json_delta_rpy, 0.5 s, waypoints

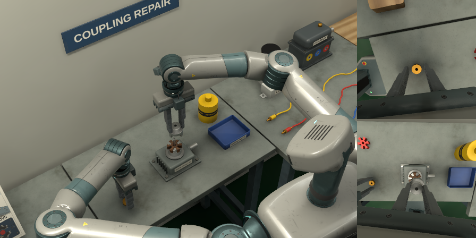R 625 112 199, 0 -1 -100, 0 -100 1, 35. L 548 350 24, 0 0 -100, 99 11 0, 46. Base. Camera -372 579 1394, 62 -30 -72, -46 -89 -3

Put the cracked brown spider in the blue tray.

{"right": {"position": {"x": -64.1, "y": -200.1, "z": 12.9}, "rotation": {"roll": 0.1, "pitch": 0.1, "yaw": -0.1}, "grip": 0.00}, "left": {"position": {"x": 47.7, "y": -141.0, "z": 140.8}, "rotation": {"roll": -0.2, "pitch": 0.0, "yaw": -14.1}, "grip": 0.59}, "base": {"forward": 0.1, "left": 0.0, "turn_left": 0.0}}
